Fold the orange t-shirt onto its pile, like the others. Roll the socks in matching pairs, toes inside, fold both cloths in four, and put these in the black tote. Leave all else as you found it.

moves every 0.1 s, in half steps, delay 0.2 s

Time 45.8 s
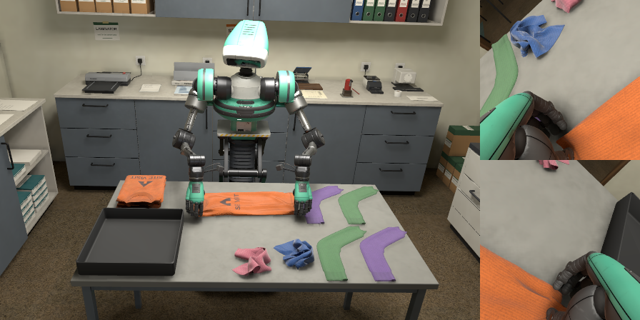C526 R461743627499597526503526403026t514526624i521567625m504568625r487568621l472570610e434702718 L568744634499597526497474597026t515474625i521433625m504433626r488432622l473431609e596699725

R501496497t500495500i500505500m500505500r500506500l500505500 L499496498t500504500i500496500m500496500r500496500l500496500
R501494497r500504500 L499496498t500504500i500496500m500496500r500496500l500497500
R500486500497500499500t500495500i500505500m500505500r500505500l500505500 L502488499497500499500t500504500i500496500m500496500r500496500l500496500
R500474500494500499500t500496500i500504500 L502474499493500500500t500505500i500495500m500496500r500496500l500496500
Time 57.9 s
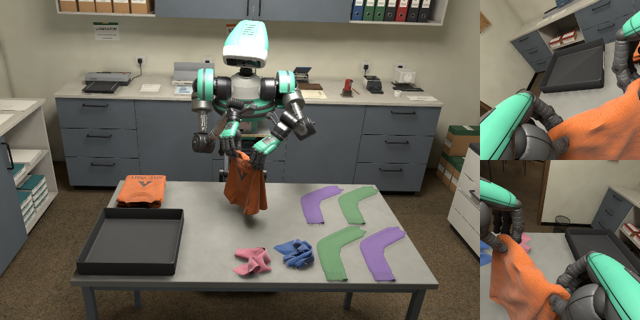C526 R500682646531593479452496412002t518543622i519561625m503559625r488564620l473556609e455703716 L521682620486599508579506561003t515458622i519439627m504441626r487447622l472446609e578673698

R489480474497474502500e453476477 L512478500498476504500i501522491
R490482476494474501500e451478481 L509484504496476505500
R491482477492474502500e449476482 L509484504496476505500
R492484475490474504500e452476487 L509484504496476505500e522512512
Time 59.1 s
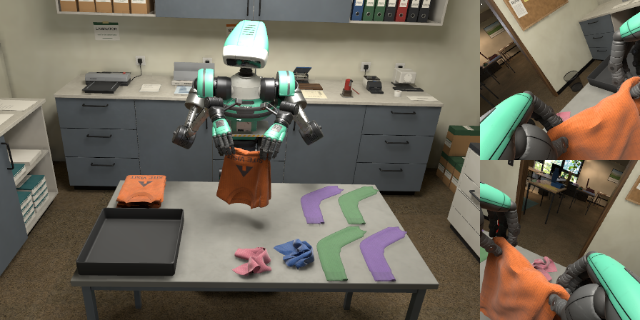C526 R494672631533593484506481402001t519543622i519561625m504558625r488564620l473556609e435692708 L527673622476596488536520591003t514458622i518439626m504440626r487448622l472447609e588680704

R497492472490476504500 L505494511496476505500
R496496479492482502500t499521489 L504498510495482503500
R498498485496488500500 L501498506497488502500
R500498493498494501500t498522489 L500498504
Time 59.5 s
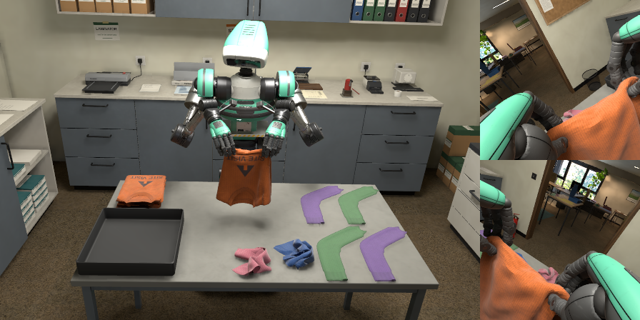C526 R493671624534593484525475407001t521543622i522561626m504558625r488564620l473556609e434689706 L528672624476595479517525595003t513457622i518439626m504440626r487448622l472447609e589684707

Lm500511495
hold
Rm500493497 Lm501511495
hold
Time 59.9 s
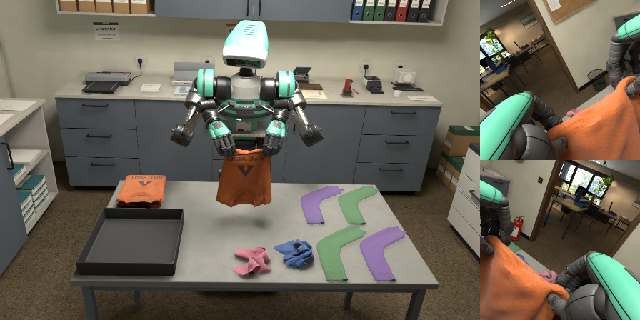C526 R493671623534593484528474408001t521543622i522561626m504558625r488564620l473556609e434689705 L528672624476595478514526596003t513457622i518439626m503440626r487448622l472447609e589684708

Rl500499500
hold
hold
hold
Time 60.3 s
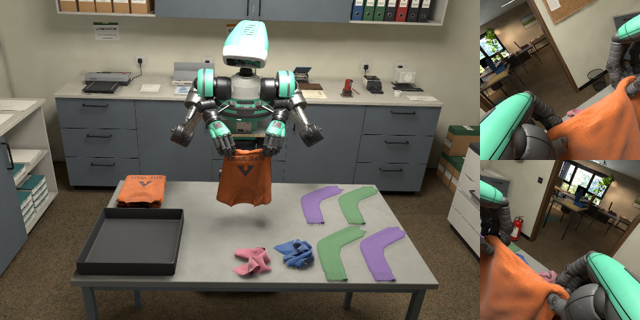C526 R493671623534593484528474408001t521543622i522561626m503558625r488564620l473555609e434689705 L528672624476595478514526596003t513457622i518439626m504440626r487448622l472447609e589684708

hold
L500498500500498500500
hold
hold
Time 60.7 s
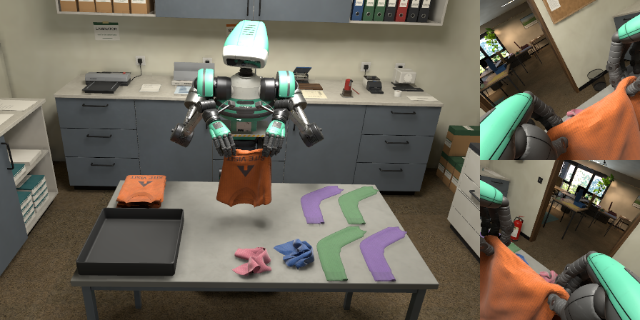C526 R493671623534593484528474407001t521543622i522561626m503558625r488564620l473555609e434689705 L528672624476595478514526596003t513457622i518439626m504440626r487448622l472447609e589684708

hold
hold
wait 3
B499496500
B499490500
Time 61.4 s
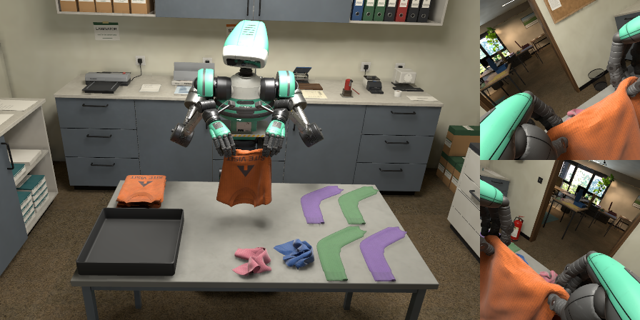C526 R493671623534593484528474407001t521543622i522561626m503558625r488564620l473555609e434689705 L528671624476595478513526596003t513457622i518439626m504440626r487448622l472447609e589684707

B498484500
B497478500
B496472500
B495466501
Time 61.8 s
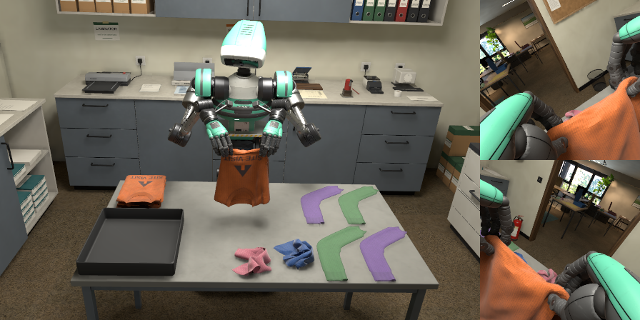C526 R489671623533593484528474407001t521543622i522561626m503558625r488564620l473555609e430689706 L524672625476595478513526596003t513457622i518439626m504440626r487448622l472447609e585684708

B494462501
B494458500
B493453500
B493449500
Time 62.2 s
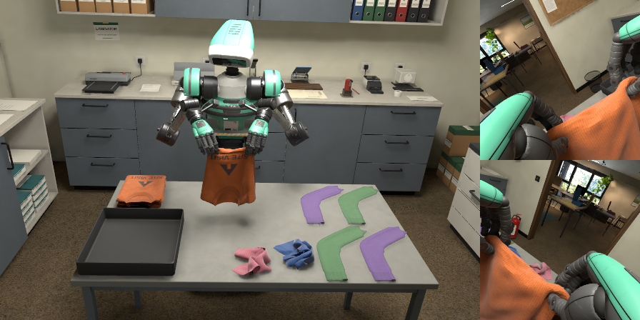C526 R474671625534593484528474408001t521543622i522561626m503558625r488564620l473555609e416689707 L509672627476595478513526596003t513457622i518439626m504440626r487448622l472447609e571684710

B492447501
B492445500
B492443500
B492442500
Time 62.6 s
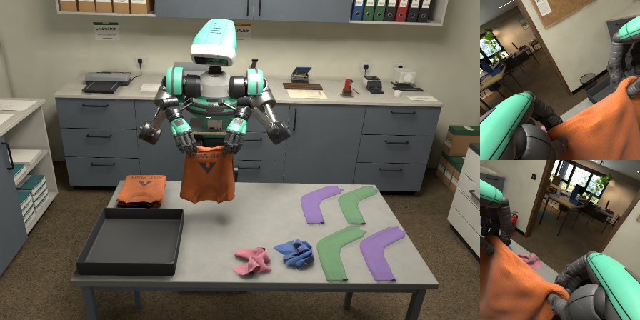C526 R449671628534593484528474408001t521543622i522561626m503558625r488564620l473555609e389689710 L483672629476595478513526596003t513457622i518439626m504440626r487448622l472447609e544684713

L498500501 B492442501
B492442501
B492443500
B492445500
